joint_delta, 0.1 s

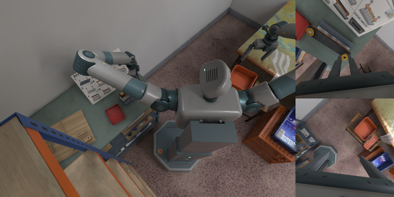R joints -13 137 4 121 -52 59 -153, 452 -414 314, 0 0 -100, 0 -100 0, 128. L joints -19 122 -7 134 103 -44 130, 378 409 153, 0 -14 -99, 100 -1 0, 27. Torso joints 753. Base. Camera -296 279 1253, 42 4 -91, 3 -100 -3

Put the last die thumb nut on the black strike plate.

R499500500500500500500500 L481506518501498505513473 B500500500
